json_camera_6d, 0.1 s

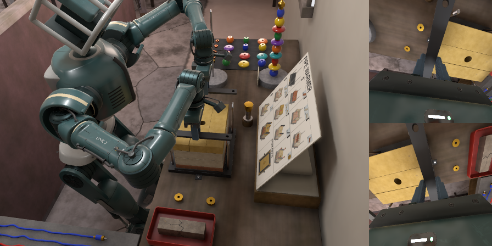R 39 32 1090, 9 73 67, -19 68 -71, 26. L 81 -129 1260, 10 73 68, -18 68 -71, 26. Base. Camera 955, -9 -73 -68
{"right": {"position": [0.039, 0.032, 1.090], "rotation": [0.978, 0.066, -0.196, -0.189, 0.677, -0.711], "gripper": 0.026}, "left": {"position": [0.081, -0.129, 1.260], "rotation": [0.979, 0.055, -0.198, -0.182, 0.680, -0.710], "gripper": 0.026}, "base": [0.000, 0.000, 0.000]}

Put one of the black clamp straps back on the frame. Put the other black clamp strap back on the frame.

{"right": {"position": [0.042, 0.026, 1.102], "rotation": [0.978, 0.065, -0.198, -0.188, 0.679, -0.710], "gripper": 0.010}, "left": {"position": [0.078, -0.109, 1.242], "rotation": [0.977, 0.057, -0.206, -0.190, 0.674, -0.714], "gripper": 0.010}, "base": [0.000, 0.000, 0.000]}
